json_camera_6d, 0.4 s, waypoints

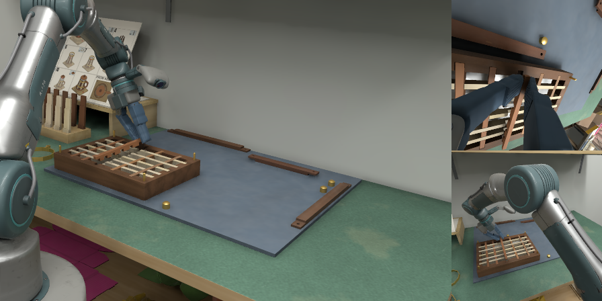R -226 -34 1380, 35 93 10, 75 -21 -62, 9. Base. Camera 506, 6 -95 -32
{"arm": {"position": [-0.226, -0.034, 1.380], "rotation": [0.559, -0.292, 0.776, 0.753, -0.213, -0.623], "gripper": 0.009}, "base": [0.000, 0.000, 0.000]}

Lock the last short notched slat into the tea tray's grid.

{"arm": {"position": [-0.225, -0.034, 1.379], "rotation": [0.560, -0.292, 0.776, 0.752, -0.213, -0.623], "gripper": 0.000}, "base": [0.000, 0.000, 0.000]}
